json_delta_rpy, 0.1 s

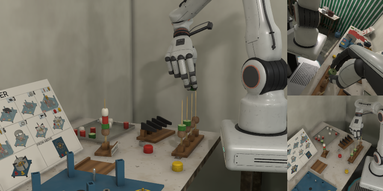R 290 -223 241, -20 4 -98, 15 99 1, 22, tips 21 44 177, 34 87 178, 9 88 178, -14 58 87, -31 56 78. Base. Camera 278 1291 522, 13 -97 -21, -99 -13 0

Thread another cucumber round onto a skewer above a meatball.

{"arm": {"position": {"x": 0.2, "y": -0.4, "z": -1.7}, "grip": 0.05}}
